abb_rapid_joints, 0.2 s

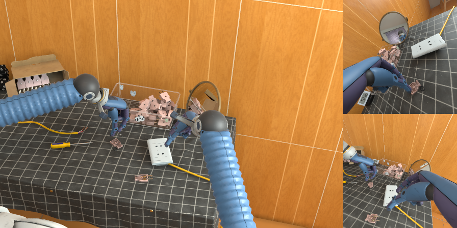R joints 37 54 -17 108 72 -64 38, 742 -360 777, 0 58 -81, 100 0 0, 22, tips 16 14 144, 15 67 142, 6 36 80, -9 31 70. L joints 72 12 -66 80 49 -66 22, 843 -145 674, -4 0 -100, -77 64 3, 6, tips 16 -23 145, 16 -51 140, 6 -37 73, -9 -34 60. Torso joints 218. Camera -521 -616 1936, 76 15 -64, 22 -97 3
T_ROB_R: MoveAbsJ [36.6,53.7,-16.7,107.7,71.9,-63.6,37.7], vmax, fine, tool0;
T_ROB_R: g_MoveTo 22.2;
T_ROB_R: Set_thumb [16.2,14.2,144.3];
T_ROB_R: Set_index [15.1,67.2,142.3];
T_ROB_R: Set_middle [6.1,35.7,79.9];
T_ROB_R: Set_ring [-8.6,31.4,70.4];
T_ROB_L: MoveAbsJ [72.2,12.2,-66.4,79.8,49.0,-66.4,21.5], vmax, fine, tool0;
T_ROB_L: g_MoveTo 5.9;
T_ROB_L: Set_thumb [16.5,-23.2,145.2];
T_ROB_L: Set_index [15.6,-51.5,140.4];
T_ROB_L: Set_middle [6.2,-36.8,73.0];
T_ROB_L: Set_ring [-8.9,-33.6,60.5];
Set_torso [218.1];

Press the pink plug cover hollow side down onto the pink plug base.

T_ROB_R: MoveAbsJ [35.4,52.4,-15.4,106.9,74.6,-61.6,37.4], vmax, fine, tool0;
T_ROB_R: g_MoveTo 19.9;
T_ROB_R: Set_thumb [15.2,15.8,144.3];
T_ROB_R: Set_index [15.2,67.3,142.1];
T_ROB_R: Set_middle [6.3,34.5,80.0];
T_ROB_R: Set_ring [-9.1,31.4,70.5];
T_ROB_L: MoveAbsJ [70.3,13.3,-63.2,81.2,51.3,-64.5,23.7], vmax, fine, tool0;
T_ROB_L: g_MoveTo 5.8;
T_ROB_L: Set_thumb [14.9,-23.7,144.4];
T_ROB_L: Set_index [14.6,-53.9,142.3];
T_ROB_L: Set_middle [6.3,-33.8,80.6];
T_ROB_L: Set_ring [-8.9,-31.2,69.9];
